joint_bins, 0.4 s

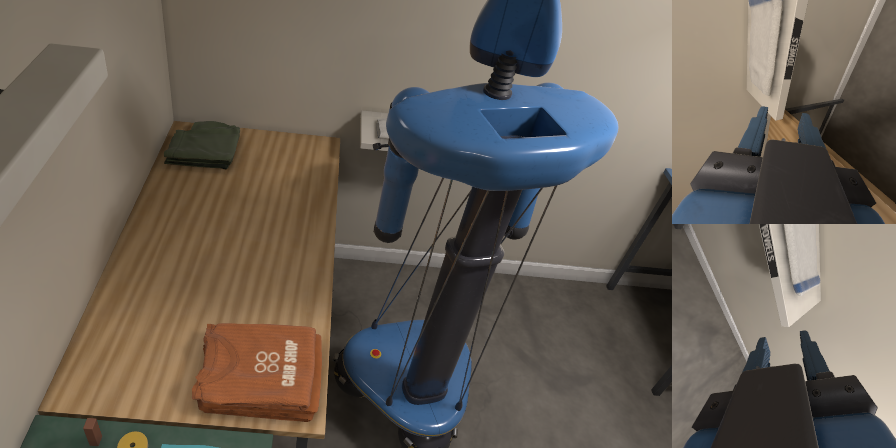R joints -29 -14 143 -35 -85 -56, 440 -157 249, 78 -22 -58, 56 -16 81, 45. L joints -24 -5 134 -7 -76 -84, 500 54 249, 78 -22 -58, -56 16 -81, 45. Torso joints 706. Base. Camera -1239 857 1479, 71 -25 -66, -24 -97 10

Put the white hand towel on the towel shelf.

128 128 128 128 128 128 122 128 128 128 128 128 128 123 128 95 128 128
